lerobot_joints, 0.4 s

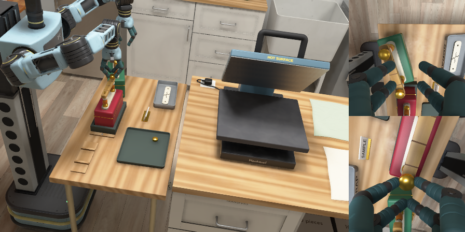R joints 118 11 -99 102 -64 82 71, 356 42 210, 0 0 -100, -96 -29 0, 18, tips 18 -17 131, 19 17 131, -19 6 127, -19 -6 127. L joints 114 72 -88 124 -69 106 55, 361 268 261, 0 0 -100, 100 -1 0, 35, tips 18 26 131, 19 -25 131, -19 -25 131, -19 25 131. Torso joints 653. Base. Camera 736 -1334 1090, -4 79 -61, 99 12 9
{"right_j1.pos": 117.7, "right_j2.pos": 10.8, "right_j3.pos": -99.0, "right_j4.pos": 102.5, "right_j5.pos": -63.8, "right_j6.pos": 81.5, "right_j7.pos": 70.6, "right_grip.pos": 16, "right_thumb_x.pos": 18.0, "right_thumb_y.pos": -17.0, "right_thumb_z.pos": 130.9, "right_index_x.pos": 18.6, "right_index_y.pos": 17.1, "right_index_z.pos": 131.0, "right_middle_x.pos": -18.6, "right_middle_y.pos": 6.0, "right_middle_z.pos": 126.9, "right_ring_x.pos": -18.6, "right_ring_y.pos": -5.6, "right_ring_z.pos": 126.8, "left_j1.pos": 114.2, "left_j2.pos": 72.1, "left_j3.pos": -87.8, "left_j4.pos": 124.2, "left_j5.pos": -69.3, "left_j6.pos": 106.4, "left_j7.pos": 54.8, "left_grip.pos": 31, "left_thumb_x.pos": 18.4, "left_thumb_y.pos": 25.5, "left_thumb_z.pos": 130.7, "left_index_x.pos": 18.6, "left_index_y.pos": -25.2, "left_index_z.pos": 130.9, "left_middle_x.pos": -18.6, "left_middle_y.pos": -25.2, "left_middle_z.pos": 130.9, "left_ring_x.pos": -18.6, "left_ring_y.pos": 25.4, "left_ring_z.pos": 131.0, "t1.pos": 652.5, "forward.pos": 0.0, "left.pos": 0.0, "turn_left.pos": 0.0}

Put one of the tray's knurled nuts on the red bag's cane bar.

{"right_j1.pos": 123.9, "right_j2.pos": 9.8, "right_j3.pos": -106.0, "right_j4.pos": 100.4, "right_j5.pos": -58.1, "right_j6.pos": 76.4, "right_j7.pos": 123.2, "right_grip.pos": 3, "right_thumb_x.pos": 18.3, "right_thumb_y.pos": -2.1, "right_thumb_z.pos": 125.3, "right_index_x.pos": 18.6, "right_index_y.pos": -6.6, "right_index_z.pos": 120.8, "right_middle_x.pos": -18.6, "right_middle_y.pos": -3.2, "right_middle_z.pos": 122.4, "right_ring_x.pos": -18.6, "right_ring_y.pos": 3.9, "right_ring_z.pos": 121.9, "left_j1.pos": 114.3, "left_j2.pos": 72.1, "left_j3.pos": -87.8, "left_j4.pos": 124.2, "left_j5.pos": -69.3, "left_j6.pos": 106.4, "left_j7.pos": 54.8, "left_grip.pos": 31, "left_thumb_x.pos": 18.4, "left_thumb_y.pos": 24.9, "left_thumb_z.pos": 130.6, "left_index_x.pos": 18.6, "left_index_y.pos": -25.3, "left_index_z.pos": 130.9, "left_middle_x.pos": -18.6, "left_middle_y.pos": -25.3, "left_middle_z.pos": 130.9, "left_ring_x.pos": -18.6, "left_ring_y.pos": 25.0, "left_ring_z.pos": 130.9, "t1.pos": 652.4, "forward.pos": -0.1, "left.pos": 0.0, "turn_left.pos": 0.0}
